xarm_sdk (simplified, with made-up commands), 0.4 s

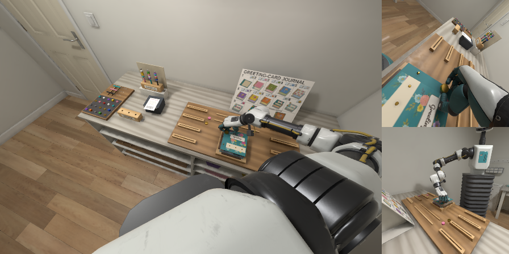R 337 -405 84, 0 -1 -100, 72 69 0, 14, tips 17 27 107, 18 67 108, 6 44 74, -10 40 66, -21 39 59. Base. Head -25 55. Camera 56 -37 733, 52 -24 -82, -42 -91 0
arm.set_servo_cartesian([336.9, -405.1, 84.1, -179.8, 0.4, 133.5])
arm.set_gripper_position(121)
arm.move_thumb(16.9, 26.9, 106.7)
arm.move_index(17.5, 67.3, 107.8)
arm.move_middle(6.0, 43.9, 73.8)
arm.move_ring(-10.2, 40.1, 66.3)
arm.move_little(-21.4, 39.0, 59.3)
base.move(0.0, 0.0, 0.0)
head.move(-25.1, 55.0)

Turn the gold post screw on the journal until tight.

arm.set_servo_cartesian([336.8, -400.0, 85.2, -180.1, 0.1, 169.9])
arm.move_thumb(17.0, 26.6, 106.7)
arm.move_index(17.6, 67.4, 108.1)
arm.move_middle(6.0, 44.0, 73.3)
arm.move_ring(-10.2, 39.9, 65.4)
arm.move_little(-21.3, 38.6, 59.8)
base.move(0.0, -0.1, 0.0)
